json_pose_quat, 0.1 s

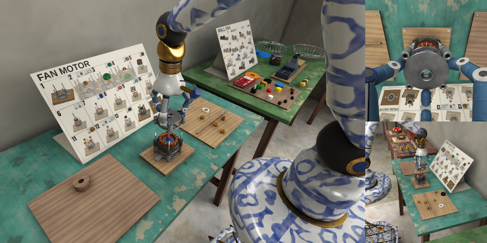R 466 138 166, 0 0 -100, 33 94 0, 66, tips 0 -45 146, 39 23 147, -29 16 137. Base. Camera 65 449 542, 58 -54 -62, -63 -77 8
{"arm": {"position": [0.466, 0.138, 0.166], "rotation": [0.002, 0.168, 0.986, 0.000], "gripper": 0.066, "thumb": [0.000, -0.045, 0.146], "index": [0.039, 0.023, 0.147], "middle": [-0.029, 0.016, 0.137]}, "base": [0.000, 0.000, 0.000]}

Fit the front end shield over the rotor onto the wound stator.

{"arm": {"position": [0.466, 0.139, 0.162], "rotation": [0.003, 0.168, 0.986, 0.000], "gripper": 0.051, "thumb": [0.000, -0.038, 0.145], "index": [0.031, 0.018, 0.145], "middle": [-0.023, 0.013, 0.135]}}
